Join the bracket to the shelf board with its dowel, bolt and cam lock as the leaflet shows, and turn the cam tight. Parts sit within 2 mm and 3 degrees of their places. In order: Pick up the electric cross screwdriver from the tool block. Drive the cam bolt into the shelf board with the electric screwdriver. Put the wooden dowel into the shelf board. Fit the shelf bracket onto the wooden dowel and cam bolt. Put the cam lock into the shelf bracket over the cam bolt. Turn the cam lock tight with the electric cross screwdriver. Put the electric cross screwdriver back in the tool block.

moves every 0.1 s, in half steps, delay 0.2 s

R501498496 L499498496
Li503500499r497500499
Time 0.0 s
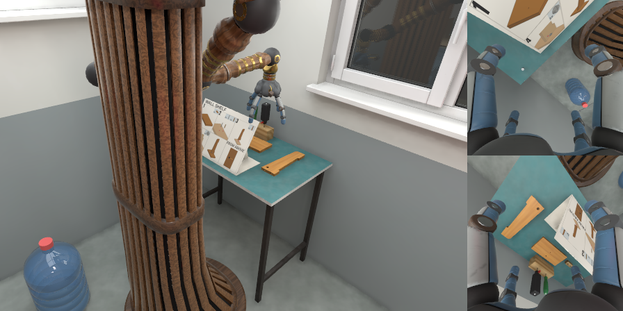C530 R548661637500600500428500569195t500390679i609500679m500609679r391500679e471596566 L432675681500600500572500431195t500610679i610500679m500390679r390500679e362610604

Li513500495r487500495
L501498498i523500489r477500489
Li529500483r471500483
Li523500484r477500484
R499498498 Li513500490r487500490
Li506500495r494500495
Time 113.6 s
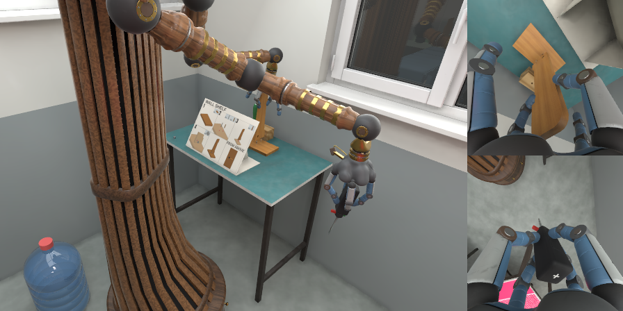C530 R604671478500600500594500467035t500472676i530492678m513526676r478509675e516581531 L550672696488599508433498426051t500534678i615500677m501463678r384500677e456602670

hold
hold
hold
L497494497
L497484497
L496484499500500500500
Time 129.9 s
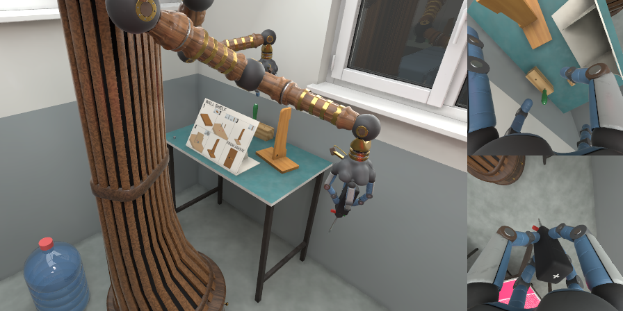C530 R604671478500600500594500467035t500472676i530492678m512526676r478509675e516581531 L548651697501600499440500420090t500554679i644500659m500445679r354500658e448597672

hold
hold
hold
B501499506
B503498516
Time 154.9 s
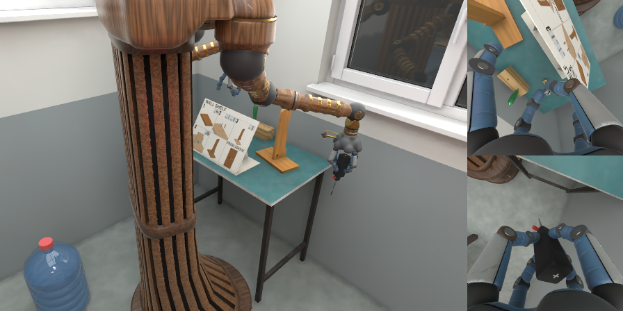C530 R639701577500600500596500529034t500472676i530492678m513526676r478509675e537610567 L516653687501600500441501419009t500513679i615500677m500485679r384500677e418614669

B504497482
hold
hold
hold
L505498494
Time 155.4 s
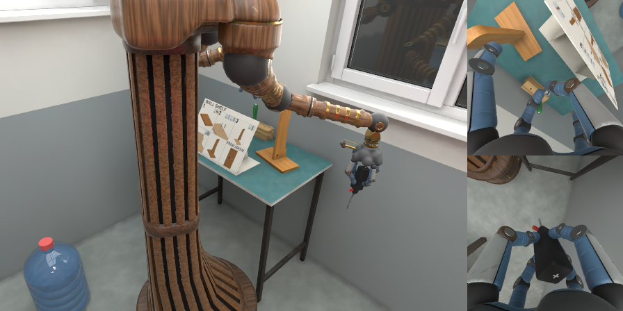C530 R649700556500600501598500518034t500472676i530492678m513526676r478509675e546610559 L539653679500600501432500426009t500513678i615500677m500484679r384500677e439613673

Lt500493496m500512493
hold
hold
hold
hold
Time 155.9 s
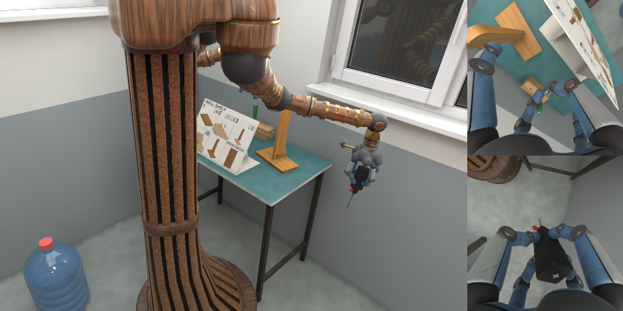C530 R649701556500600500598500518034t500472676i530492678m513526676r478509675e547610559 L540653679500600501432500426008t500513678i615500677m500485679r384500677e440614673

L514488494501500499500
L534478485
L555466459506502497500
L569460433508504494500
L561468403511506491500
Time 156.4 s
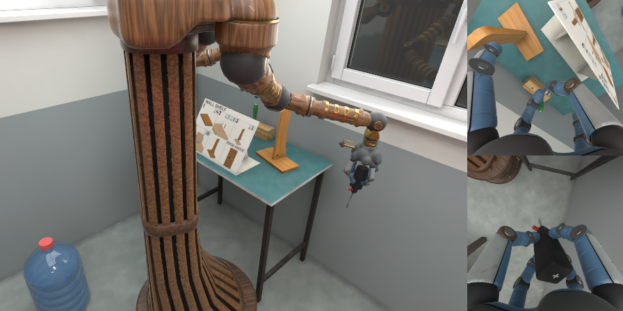C530 R649700557500600500598500518034t500472676i530492678m513526676r478509675e546610559 L542651678501600501433501426008t500513678i615500677m500485679r384500677e443613675

L546482384512506490500
L535506390512506490500
L530532407511506491500
L526554429511506491500
L525566447511506491500
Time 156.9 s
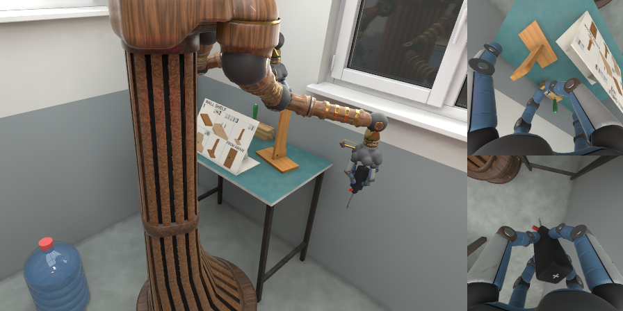C530 R649701556500600500598500518034t500472676i530492678m513526676r478509675e546610559 L558645654508599512430514430008t500513678i615500677m500485679r384500677e461615678

L523568461511506491500
L520566470511506491500
L516566477510504493500e497514489
L516572480510504493500e497510492
L518580484511506491500e489532471
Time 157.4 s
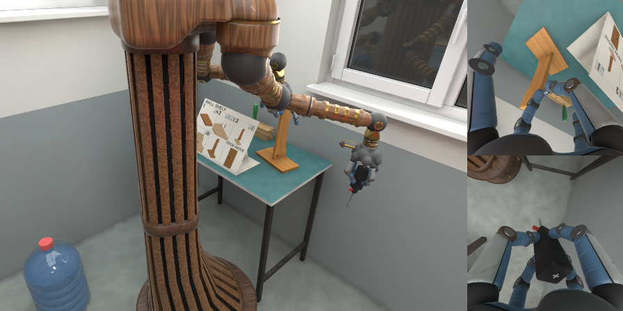C530 R649701557500600500598500518034t500472676i530492678m513526676r478509675e546610559 L565663640516596522428527436008t500513678i615500677m500485679r384500677e466623672

L519590485512506490500e485550455
L522604485515506490500e492540462
L526616484517506491500e505526474
L528620485515506490500e513524477
L528620485514506491500
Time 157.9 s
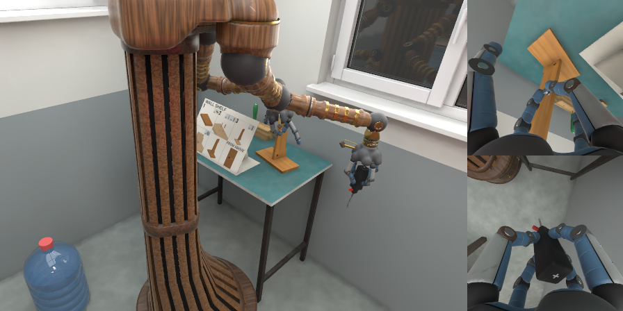C530 R649701556500600500598500518034t500472676i530492678m513526676r478509675e546610559 L572687636525591532428539443008t500513678i615500677m500485679r384500677e464632665

L521610489513506493500e494552442
L513594495508504494500e472560422
L497574511504502496500e469534449
L484558529503502497500e474504489
L478538535e480490509
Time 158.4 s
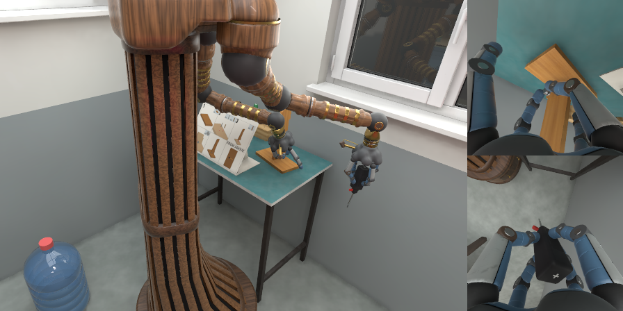C530 R649701557500600500598500518034t500472676i530492678m513526676r478509675e546610559 L579718634532585542428550452008t500513678i615500677m500485679r384500677e465644651

L481518526e485490510
L490506513e493494507
L496500502
hold
hold
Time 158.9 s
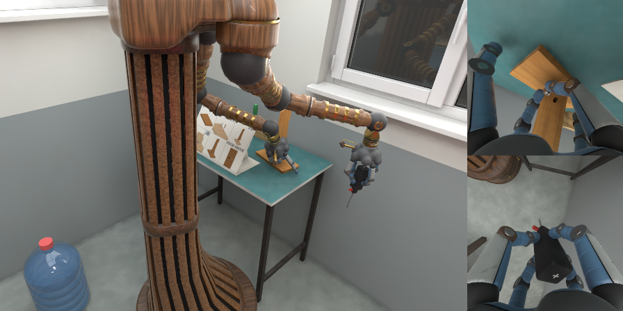C530 R649701557500600500598500518034t500472676i530492678m513526676r478509675e546610559 L576728640533584542428552453008t500513678i615500677m500485679r384500677e460643651

hold
hold
L500500500
hold
L500498497
hold
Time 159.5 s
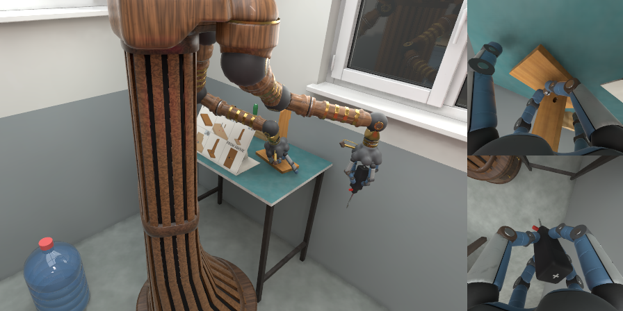C530 R649701557500600500598500518034t500472676i530492678m513526676r478509675e546610559 L576728640533584542428552453008t500513678i615500677m500485679r384500677e460643651

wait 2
L493496507503500497500
L489494517504500496500
L486494520504500496500
L488494519
L489496514501502499500
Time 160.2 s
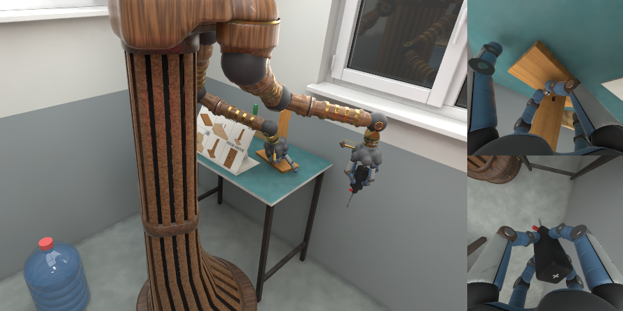C530 R649701557500600500598500518034t500472676i530492678m513526676r478509675e546610559 L575727642535583544429554454008t500513678i615500677m500485679r384500677e458642652

L490498510e495490511
L495498509e499492510
L497498506e502496504
L499500504e501500501
L499500504e501500501
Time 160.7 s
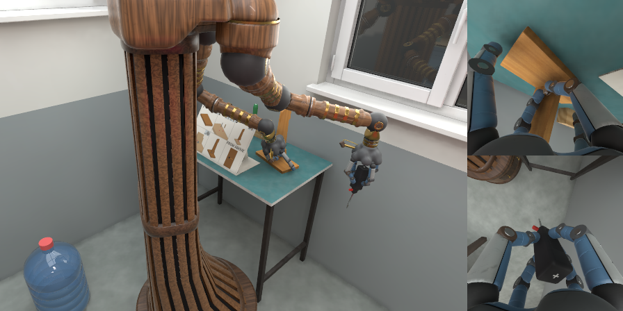C530 R649701557500600500598500518034t500472676i530492678m513526676r478509675e546610559 L573727647536582544429555455008t500513678i615500677m500485679r384500677e455640655

L497498503e500498503
L493498502e500496503
L494498500
Lt500494497m500513493
hold
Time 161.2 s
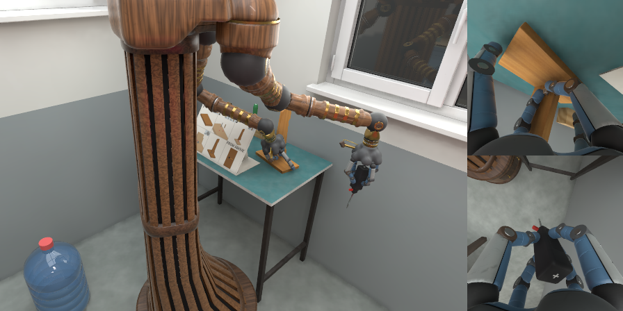C530 R649701557500600500598500518034t500472676i530492678m513526676r478509675e546610559 L572727648536582544429555455009t500513678i615500677m500485679r384500677e454639655

hold
Lt500497498m500506497
Lt500499500m500500501
Lt500501500m500499500
Lt500502500m500498500
Lt500502499m500498499
Rt501530481i450505462 Lt500503499i502500499m500497499r498500499
Rt501530481 Lt500508500i514500493m500494499r486500493
Rt501530481 Lt500509501i517500491m500495500r481500489
Rt501530481 Lt500508501i521500488r481500489
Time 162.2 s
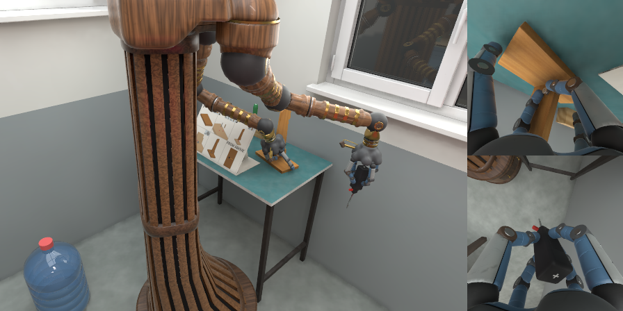C530 R649701557500600500598500518034t500472676i530492678m513526676r478509675e546610559 L572727648536582544429555455014t500516678i615500677m500482679r384500677e454639655

Rt501530481 Lt500505501i518500488r485500489
Rt501530481 L499498499t500503501i514500489m499500500r487500490
Rt501530481 Lt500497500i505500495m500505498r494500495
Rt501530481 Lt500494498i498500502m500509496r504500503
Rt501530480 Lt500493497i493500505m500510495r508500506
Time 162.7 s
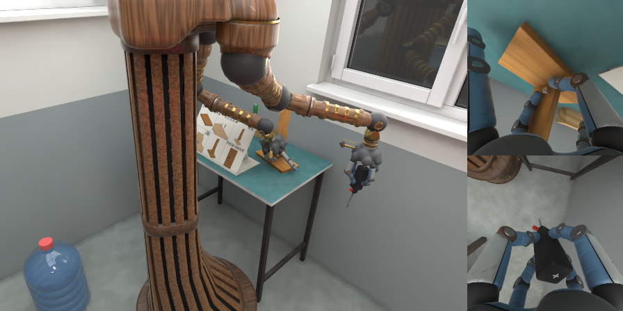C530 R649701557500600500598500518034t500472676i530492678m513526676r478509675e546610559 L572727648536582544429555455027t500524678i643500661m500477678r359500662e454639655

Rt501530480 Lt500497499i493500505m500504498r508500506
Rt501530481 Lt500502501i495500504m500499501r508500506
Rt501530481 Li494500504r508500505
Rt501530481 Lt500502501i497500502r505500503
Rt501530480 Li501500499m500499500r502500501
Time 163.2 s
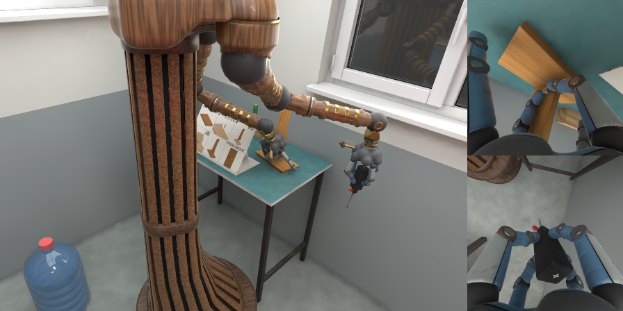C530 R649701557500600500598500518034t500472676i530492678m513526676r478509675e546610559 L572727649536582544429555455015t500518676i635500667m500484676r365500667e454639655

Rt501530480 Li501500499r499500499
Rt501530481 L498498496m500499500r498500499
Rt501530481 Lt500501501i500500499m500498501r496500498
Rt501530481 Lt500503502i514500489m500495503r484500488
Rt501530480 Li514500489m500496502
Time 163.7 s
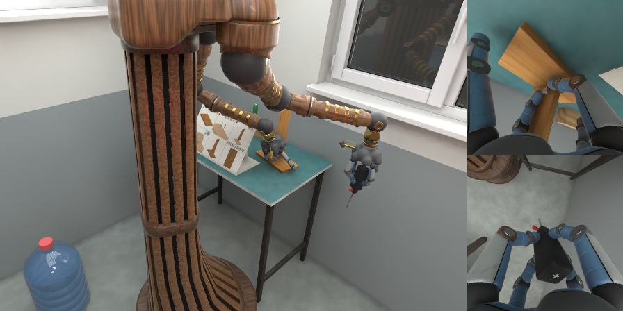C530 R649701557500600500598500518034t500472676i530492678m513526676r478509675e546610559 L572727648536582544429555455019t500520677i632500668m500482677r369500669e454639655

R496496499t501530480 L500496497t500504501i510500492m500494502
R485500508504502501500t501530480 L508492483t500510500i504500497m500490500
R467502521511504505500t501530481 L517486467t500518500m500486500
R445504538523510511500t501530481 L527468454t500523499m500483500e531520485
R432506551532514516500t501530481 L531446450499498499500t500525499m500481500e535518486
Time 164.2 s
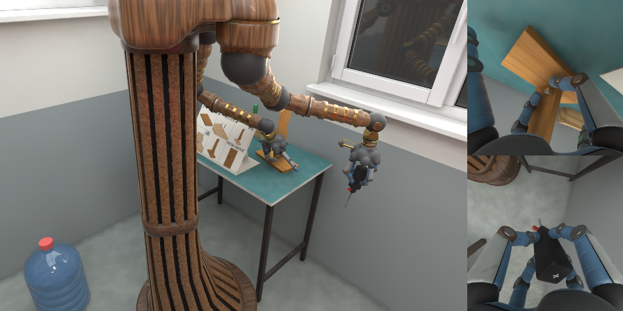C530 R647701558499600503599501517034t500472676i530492678m513526676r478509675e545610559 L573726646536582544429555455035t500528679i646500657m500473679r354500658e455640654

R435504557537516522500t501530480 L522416468494494500500t500517500m500481500e522508494
R442502555540518524500t501530480 L508388491490490502500t500508501m500485500e509498503
R451498555542518526500t501530480 L502372504483486503500t500501501e507500501
R458496556542516529500t501530481 L499368507476480505500e518510492
R462498555540516530500t501530481 L499366510472476509500e539518485
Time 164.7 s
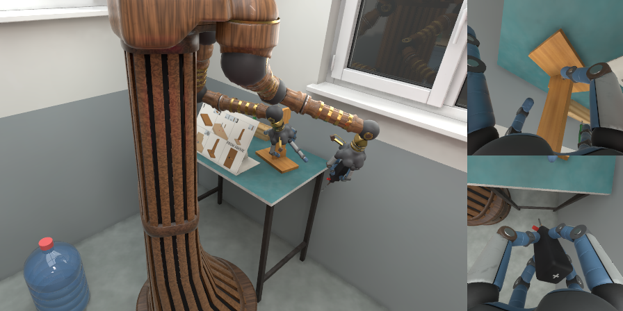C530 R630703575485592535599514505034t500472676i530492678m513526676r478509675e542605563 L579704638533585540432551448088t500556679i646500657m500447679r354500658e460642652

R462504552540516530500t501530481 L499370510471474511500e563500510
R459516546539514531500t501530480 L499378510473472511500e574484529
R457528542539512531500t501530480 L500388511476474511500e576464547
R457538534536510531500t501530481 L499402513479478511500e567440569
R458546524533508529500t501530481 L498412514482480510500e553414589
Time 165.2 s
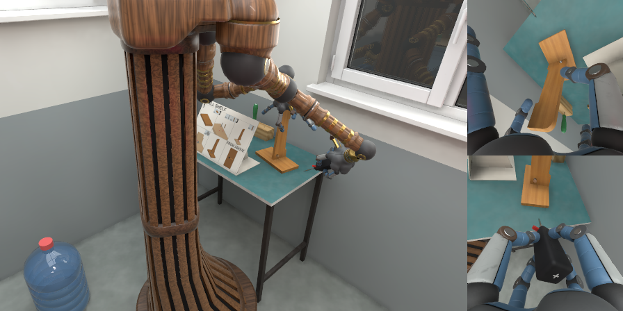C530 R618705591470566569591540501034t500472676i530492678m513526676r478509675e552602561 L578670641519596522443529423090t500555679i646500657m500445679r354500658e471642654

R454552523533508529500t501530481 L498410520482480510500e542394595
R447560524532508530500t501530481 L495400531482480510500e534384590
R447554533528506526500t501530481 L494408541482482510500e518388577
R452536542520504519500t501530481e498572438 L494432550486484509500e499396565
R460518542514502511500t501530481e479556461 L493464548490488507500e489422544
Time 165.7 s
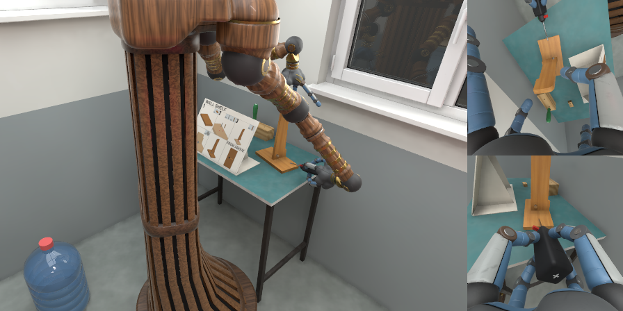C530 R605719601462532587577563510034t500473676i530492678m512526676r478509675e562616546 L577645647506599508458510410090t500555679i646500657m500445679r354500658e484619676

R467508532t501530481e480532484 L494494536493494504500e488466519
R481502518501502501500t501530481 L496512518496496502500
Rt501530481 L500520506
Rt501530481 L501524499500498500500
Rt501530481 L501524496499498501500
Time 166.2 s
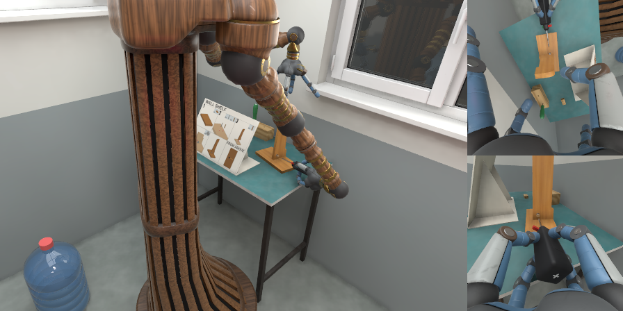C530 R597723610461522590572567515034t500473676i530492678m513526676r478509675e559627538 L576641656501600501465501407090t500555679i646500657m500445679r354500658e482604685

Rt501530481 L500524494
Rt501530481 L498524496
Rt501530481 L497524497
Rt501530481 L497524497
Rt501530481 L500522497
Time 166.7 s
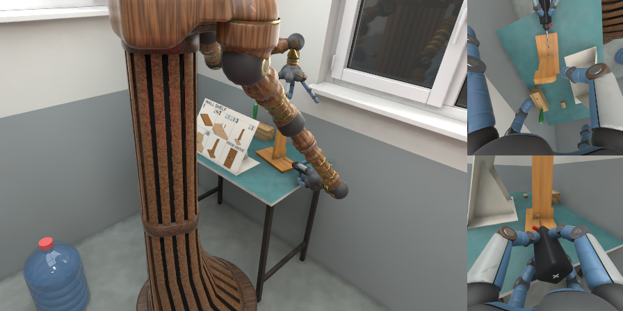C530 R598723610461522590572567515034t500473676i530492678m513526676r478509675e559627538 L577648656500600500465500406090t500555679i646500657m500445679r354500658e481607683

Rt501530481 L500524497
Rt501530481 L498524496
Rt501530481 L497524497
Rt501530481 L497524497
Rt501530481 L497524497
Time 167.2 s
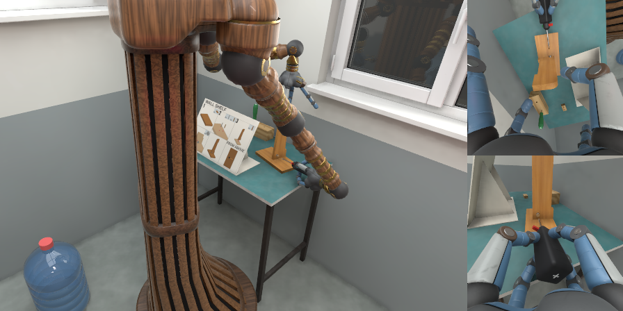C530 R598723610461522590572567515034t500473676i530492678m513526676r478509675e559627538 L577656656500600500465500406090t500555679i646500657m500445679r354500658e479611681

R499496499t501530481 L500522497
Rt501530481 L500522497e501524484
Rt501530480 L498524496e501528482
Rt501530480 L498524496
Rt501530481 L497524497
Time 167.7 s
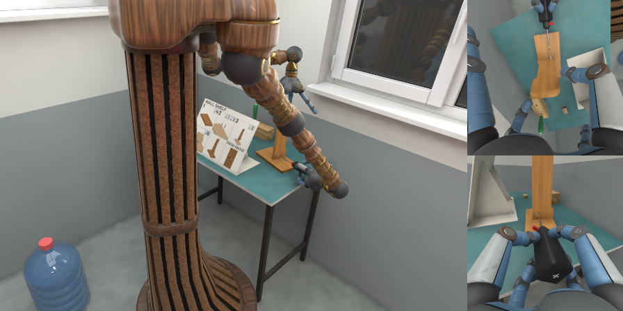C530 R598723610461522590572567515034t500473676i530492678m513526676r478509675e559627538 L577663656500600500465500406090t500555679i646500657m500445679r354500658e478615679

Rt501530481 L499524499
Rt501530481 L497524497
Rt501530481 L497524497
Rt501530481 L500524497
Rt501530481 L500524497
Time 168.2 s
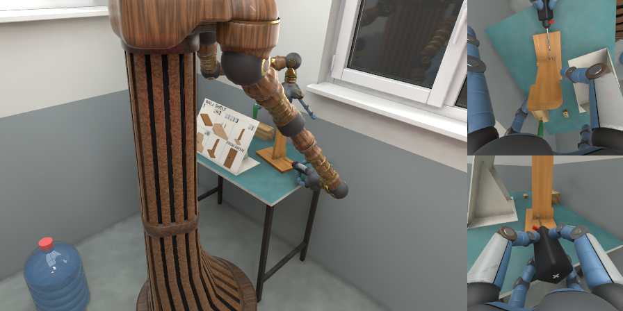C530 R598723610461522590572567515034t500473676i530492678m513526676r478509675e559627538 L576670656500600500465500406090t500555679i646500657m500445679r354500658e476619676

Rt501530480 L497524497
Rt501530480 L497522497
Rt501530481 L497522497
Rt501530481 L497524497
Rt501530481 L498524496
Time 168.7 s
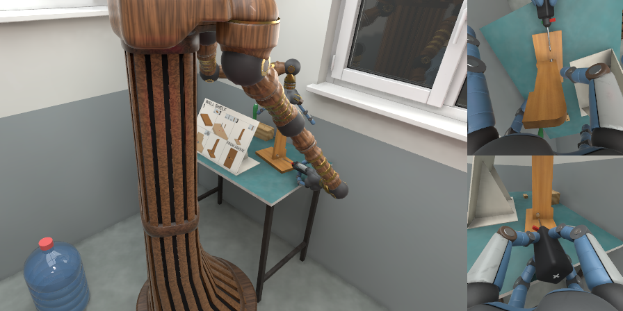C530 R598723610461522590572567515034t500473676i530492678m513526676r478509675e559627538 L577678656500600500465500406090t500555679i646500657m500445679r354500658e475622674

Rt501530481 L500524497
Rt501530480r536495474 L499522499
Rt501530480 L497520497
Rt501530481 L497518497
Rt501530481 L500518497
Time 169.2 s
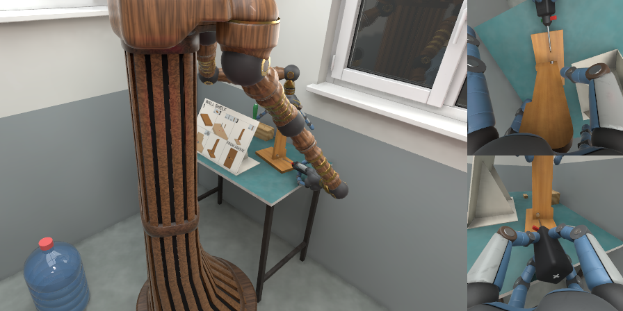C530 R598723610461522590572567515034t500473676i530492678m513527676r478509675e559627538 L577685656500600500465500406090t500555679i646500657m500445679r354500658e474624672

Rt501530481 L500518497
Rt501530481 L498522496
Rt501530481 L498530496
Rt501530481 L497536497
Rt501530481 L499540499
